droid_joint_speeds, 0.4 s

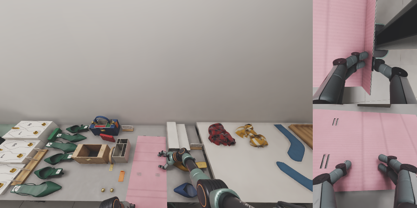R joints 16 -4 35 51 -56 -31, 432 -29 22, 9 70 -71, 99 -3 10, 60, tips 0 -39 145, 12 38 147, -12 38 147. L joints -36 -3 95 19 -67 -12, 129 136 22, -11 -35 -93, -99 3 10, 3, tips 0 17 143, 12 -1 144, -12 -6 144. Torso joints 898. Base. Head 0 43. Camera 128 0 925, 73 0 -68, 0 -100 0

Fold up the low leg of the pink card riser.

[0.00, 0.00, 0.00, 0.00, 0.00, 0.00, 0.53, 0.000, 0.000, 0.000, 0.000, 0.000, 0.000, 0.000, 0.000, 0.000, 0.52, 0.09, -0.48, 0.15, -0.70, 0.29, 1.00, 0.000, 0.000, 0.000, 0.000, 0.000, 0.000, 0.000, 0.000, 0.000, 0.000, 0.000, 0.000, 0.000, 0.00, 0.00]
